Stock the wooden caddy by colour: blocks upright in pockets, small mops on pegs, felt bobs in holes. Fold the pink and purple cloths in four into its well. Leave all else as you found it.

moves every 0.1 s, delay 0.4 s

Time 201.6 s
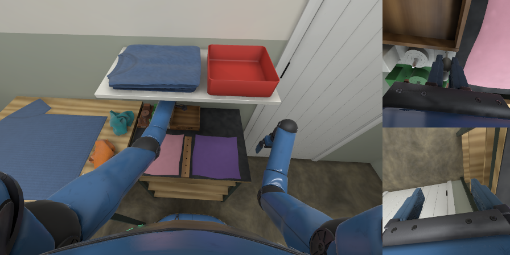C554 R604694350500600500400500504094e571644278 L461684394480598502488500401017e459622314 E503554

hold
hold
L500501500500500499514
L500501500500500499513
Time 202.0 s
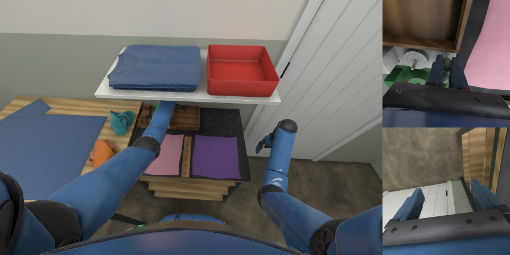C554 R604694350500600500400500504094e571644278 L461685394480598502488500401017e459622314 E503554

hold
hold
hold
hold
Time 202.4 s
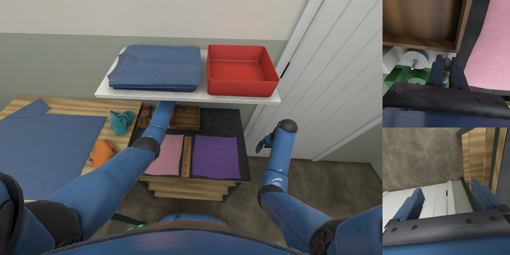C554 R604694350500600500400500504094e571644278 L461685394481598503489500401017e459622314 E503554

hold
hold
hold
hold
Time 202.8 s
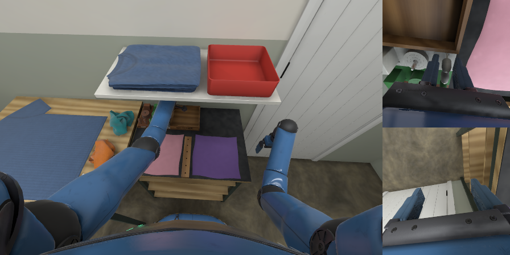C554 R604694350500600500400500504094e571644278 L461686394481598502488500401030e459622314 E503554

R498498501500497500500 L500494499
R495495503500493500493 L500488499
R492492504500490500500 L500486500
R489490505500487500487 L500486500
R487489507500484500500 L500486500
